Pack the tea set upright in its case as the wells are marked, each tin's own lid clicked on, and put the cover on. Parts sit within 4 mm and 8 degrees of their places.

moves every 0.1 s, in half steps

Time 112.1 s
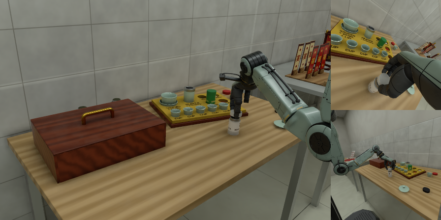C523 R577615518500600502514498599038t520526649i531582650m508584650r486552567e613589414

Rt501526493i498487496m500486495
hold
hold
Rt502527493i498488497
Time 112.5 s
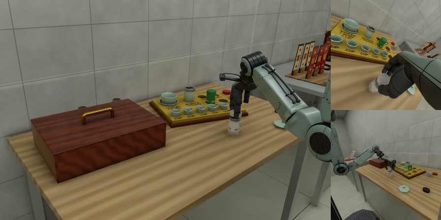C523 R577615518500600502514498599038t519525649i531582650m509584650r486552567e613589414

hold
hold
R498504499501500496500
R498510499503500492500
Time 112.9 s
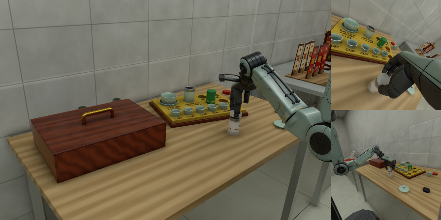C523 R577616518502600503514497599038t519526649i531582650m509584650r486552567e613589414

R498514499502498494500
R498518499
R500520500
R500520500
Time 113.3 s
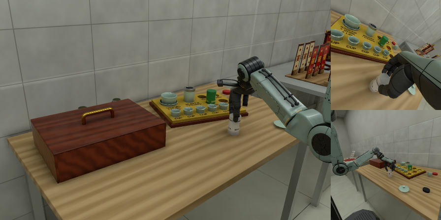C523 R577620518504600504513496599038t519526649i531582650m509584650r486552567e614589413

R501522498
R501524498t503528492i498487496m499485495
R501530498t503532491i498485496m499484495
R501534498498502499500t503536489i498484495m499482494
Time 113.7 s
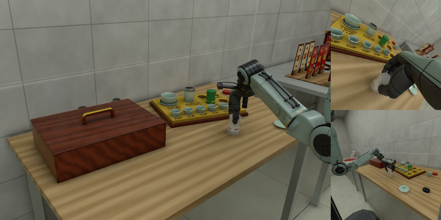C523 R577622518503600505513495599037t520526648i531580649m508583649r486552567e614589412

R501530498t503537489i498484496
R502520497
R502506497
R504492498
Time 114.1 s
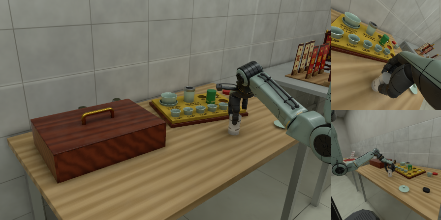C523 R577622517504600504514495599036t520527649i532580649m508584650r486552567e615589411

R503482500
R500476500
R500480500t502529492i497488497m499484495
R500488500t501525493i498490497m499486495
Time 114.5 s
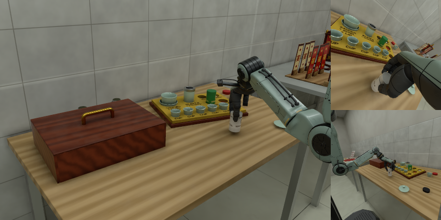C523 R577618517504600504514495599036t521527649i531580650m508584650r486552567e614589412

R500494500t501527493i498489497m500485495
Rt502530491i498487496m500483494
Rt502534489i498485495m500482493
Rt502536488i498484495m499481492
R500500500
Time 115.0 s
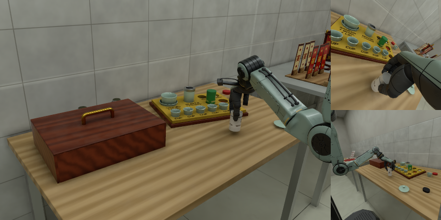C523 R577618517504600504514496599035t520527648i531579649m508584650r486552567e614589413

R500510500m500481493
R500518500
R500518497
R498512499
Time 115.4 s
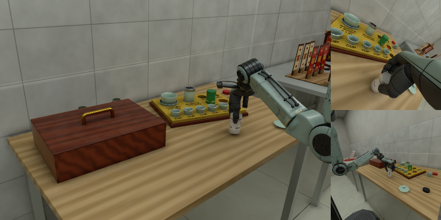C523 R577621517504600504514496599035t520527648i532579649m508584650r486552567e614589412

R500506500
hold
hold
R500500500
Rt502527493i498489497m499485495
